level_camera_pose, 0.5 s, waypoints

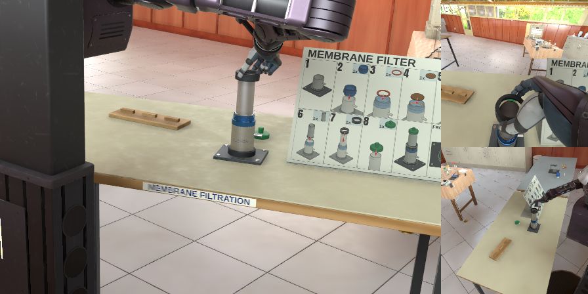R 85 328 1535, -47 82 33, 57 0 82, 55, tips 13 6 105, 20 73 106, 5 73 105, -8 34 50, -18 34 45. Base. Camera 1342, 2 32 95, 100 -5 0
R521582634453582533557500582055t500500500i500500500m500500500r500500500l500500500 B500500500

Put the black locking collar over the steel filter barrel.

R521596634453582532557500582040t500505500i500498500m500497500
